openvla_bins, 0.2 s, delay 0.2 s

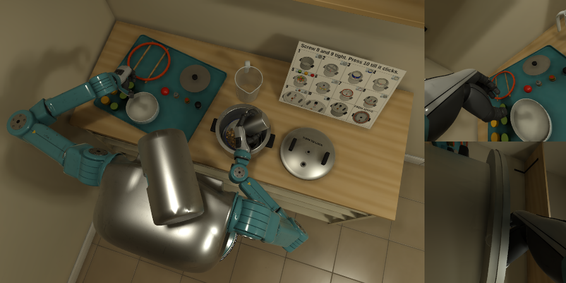R 168 -69 1287, 68 -53 50, -50 -84 -21, 62, tips 16 6 125, 21 82 125, 4 83 125. L -324 -225 1289, 5 30 95, -15 94 -29, 33, tips 15 -22 124, 22 -71 125, 4 -71 125. Base. Camera 1395, -5 -30 -95

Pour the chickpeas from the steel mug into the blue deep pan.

128 128 128 128 128 128 125 128 128 128 128 128 128 128 128 128 128 128 128 128 128 128 89 128 128 128 128 128 128 128 128 128 128 128 128
